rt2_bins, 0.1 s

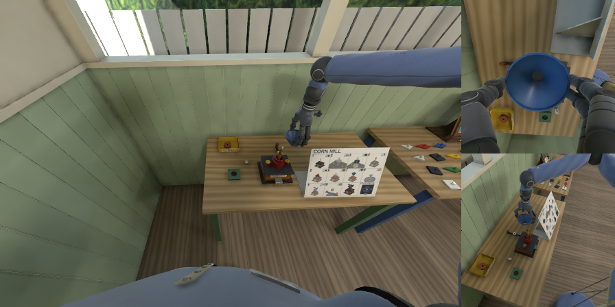R 834 -294 1034, 2 0 -100, -99 -15 -2, 111, tips 0 -70 177, 15 64 178, -15 64 178. Base. Camera 137 2 1614, 67 8 -74, 11 -99 0

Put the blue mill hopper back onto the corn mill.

0 118 140 143 128 128 128 94 128 128 128 128 128 128 128 128 128 128 128 128
